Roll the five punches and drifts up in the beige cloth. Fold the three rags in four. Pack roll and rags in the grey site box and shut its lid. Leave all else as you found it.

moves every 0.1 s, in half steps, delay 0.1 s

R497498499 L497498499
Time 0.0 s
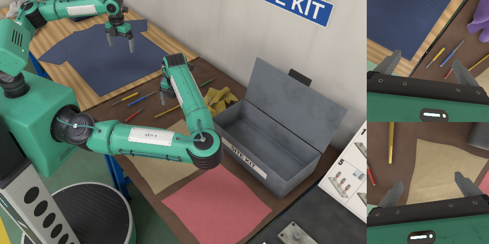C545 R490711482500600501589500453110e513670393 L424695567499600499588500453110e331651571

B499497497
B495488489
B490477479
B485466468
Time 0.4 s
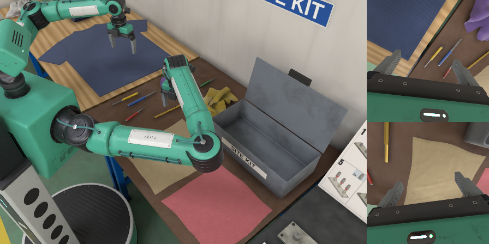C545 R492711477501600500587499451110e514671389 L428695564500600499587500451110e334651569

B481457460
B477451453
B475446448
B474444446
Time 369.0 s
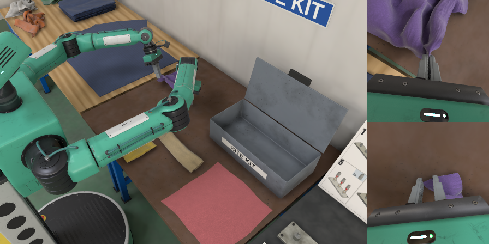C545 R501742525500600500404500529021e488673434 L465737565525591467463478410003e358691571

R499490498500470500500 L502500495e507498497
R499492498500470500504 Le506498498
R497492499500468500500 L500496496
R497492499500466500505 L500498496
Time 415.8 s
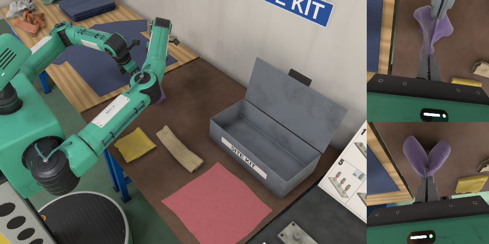C545 R460709541476595480564500423002e463667459 L443710527523595519564500423003e359676571

hold
L499498496
hold
hold
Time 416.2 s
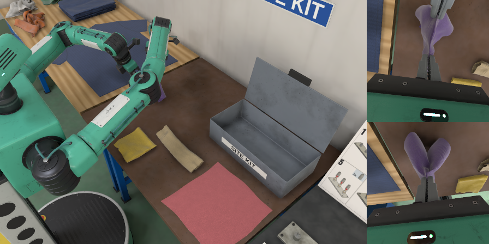C545 R460709541476595480564500423002e463666459 L443710527523595519564500423003e359676571

hold
L500500496
hold
hold
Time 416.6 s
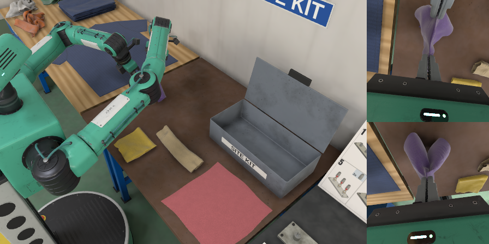C545 R460709541476595480564500423002e463666459 L443710527523595519564500423003e359676571

hold
hold
hold
hold
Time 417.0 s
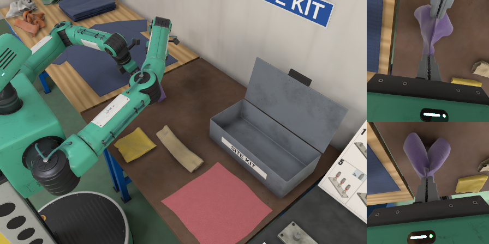C545 R460709541476595480564500423002e463666459 L443710526523595519564500423003e359676571

hold
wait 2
R500498496500500500510
R500496496500500500523
R501494497
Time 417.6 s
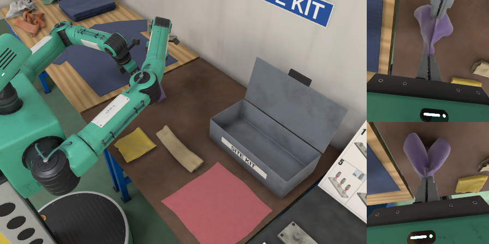C545 R460709541476595480564500423004e463666459 L443710526523595519564500423003e359676571

R501492497502500499509 L499496498
R506488498504502500500 L499494498
R513482495504504500504 L499490496499498498500
R528468489507512502500 L496478495497498497500
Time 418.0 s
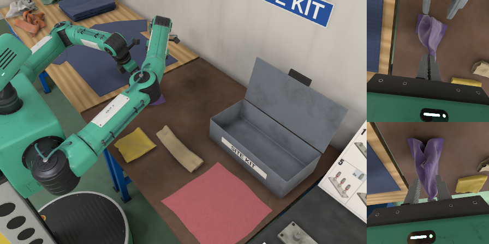C545 R461707541476595481564501423033e463665459 L443710527523595519564500423003e359676571

R541454484512518502500 L494466496494500496500
R550450474511524500500 L496458495494500496500
R548454464509526501500 L496456495494500496500e492482501
R544464455507526502500 L501458497495500498500e497478499
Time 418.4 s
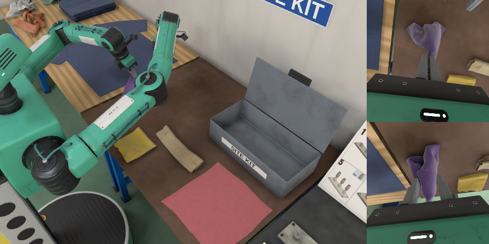C545 R469699538474596491553507415037e471661451 L442703526525595516564496424003e357674572

R541472447506528500503 L505460496496500501500e507484497
R543476436504530499500 L510458494497502503500e517484493
R546476426502530499500 L514456492497502503500e522476489
R548478421500530500500 L518454491496502506500e523464487
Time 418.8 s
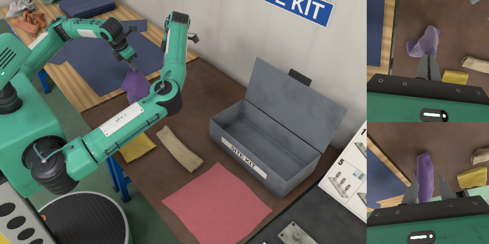C545 R479692527474596501534511406040e484658435 L443694526525596512564493423003e358669571

R551480417500532500500 L522452489496502506500e525450482
R551482416501532502500 L526454490496502506500e527456481
R550482414501532502500 L528458489496502506500e531472481
R549486416498532501500 L529462486496504506500e532470479
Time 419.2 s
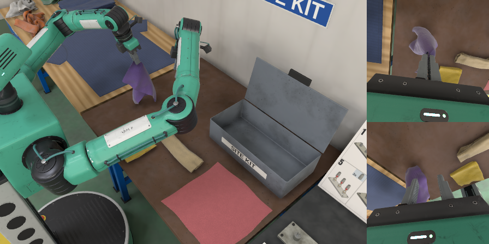C545 R490688509475596509510512401040e495657414 L449684524521597509563493423003e363660568

R546490420498530501500 L529464486496502506500e527460476
R540492426498528501500 L528470489495502504500e527466476
R535494430496528501500e510496432 L529474486495502504500
R533498436496528500500 L532480483495500504500
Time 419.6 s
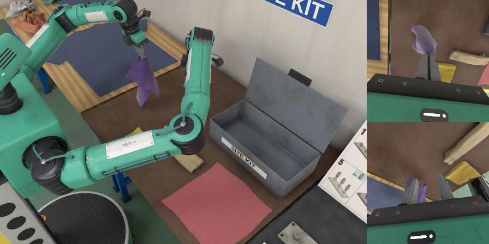C545 R501686491477596514486511402040e500657394 L455677521517598505562493422003e369652563

R531502436496528500500 L537484479495500504500
R528506435496528500500 L544486476493502505500
R527510433496528500500 L552484469493502505500
R526512434494528500500 L555486465495500504500
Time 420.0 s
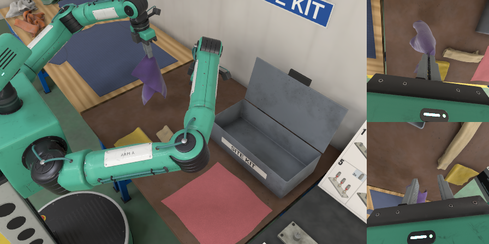C545 R509687475480597516462508408040e501658375 L466673516512599499562492422003e382649553

R522512435493528498500 L555488465495500504500
R520514441495528498500 L555488465495500504500
R517514446496526500500 L553488466495500504500
R514512454496522500500 L545490472497500503500
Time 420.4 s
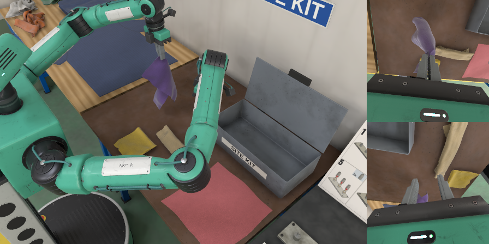C545 R514690462484597516445505417040e500660365 L478670509508600496562492422003e392648545

R511510461497516499500e495500470 L536494477497500503500
R505504474497512499500 L526494483
R502502484497508499500 L515494488
L504496494
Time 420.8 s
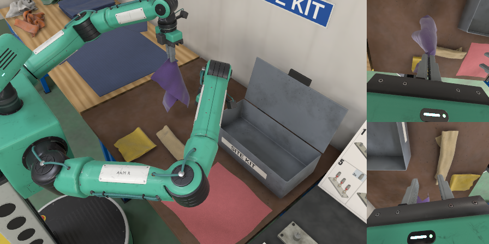C545 R517693453486598516434503425040e499660357 L487669503505600494562492422003e400647534

hold
hold
hold
R497498499
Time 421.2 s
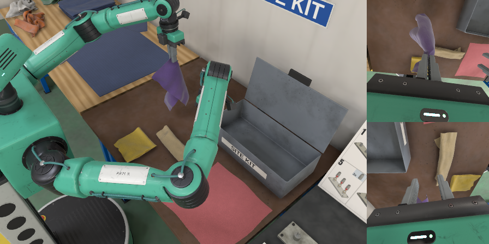C545 R517693453487598516433503426040e499661357 L488669503506600494562492422003e401646533

hold
R496498501 L496498501
L495498504
R494496502
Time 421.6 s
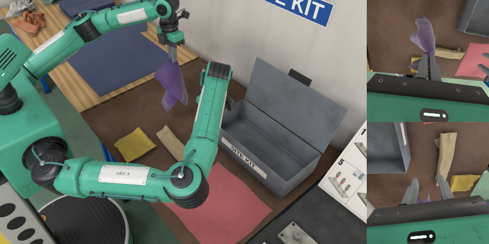C545 R517693452487598516433503426040e499661357 L488669502506600494562492422003e401646533

hold
hold
hold
R498498501
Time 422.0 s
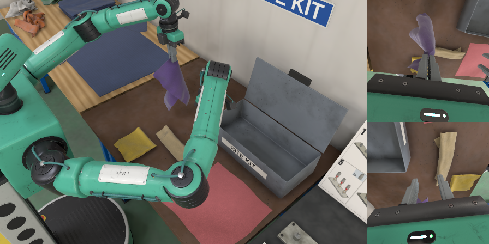C545 R517693453487598516433503426040e499661357 L487669503506600494562492422003e401646533

hold
hold
hold
hold
